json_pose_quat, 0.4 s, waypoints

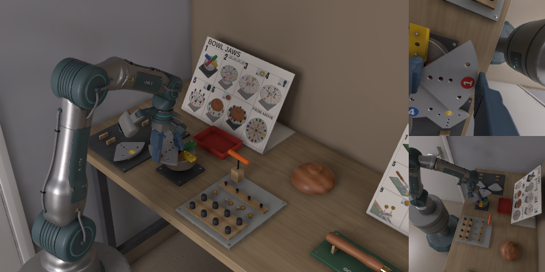R 404 -195 110, -16 14 -98, -72 66 21, 84. Base. Camera -977 -443 1202, 81 6 -59, 6 -100 -1
{"arm": {"position": [0.404, -0.195, 0.110], "rotation": [0.045, 0.400, -0.910, -0.096], "gripper": 0.084}, "base": [0.000, 0.000, 0.000]}

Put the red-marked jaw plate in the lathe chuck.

{"arm": {"position": [0.404, -0.196, 0.099], "rotation": [0.045, 0.400, -0.911, -0.092], "gripper": 0.073}}
